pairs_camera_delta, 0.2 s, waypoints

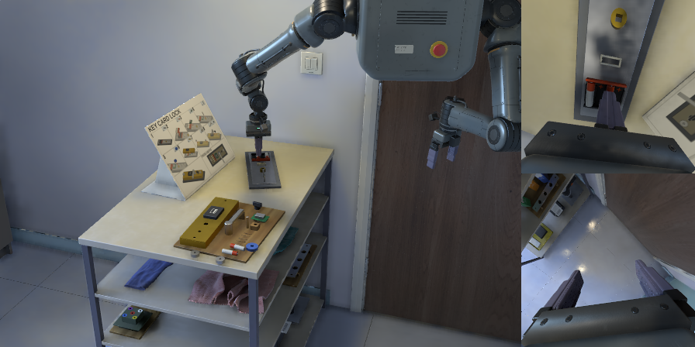R 640 -46 2248, -5 85 52, 82 -26 51, 94. L -8 -86 2483, 1 90 43, -100 4 -6, 0. Base. Camera 1040, -1 -90 -43

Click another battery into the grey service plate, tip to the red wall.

R: position x=-1 y=+0 z=+0 | L: position x=-3 y=-14 z=-28 rotation rx=-0.5 ry=+0.7 rz=+0.9 grip=+40 | base forward=+0 left=+0 turn_left=+0.0
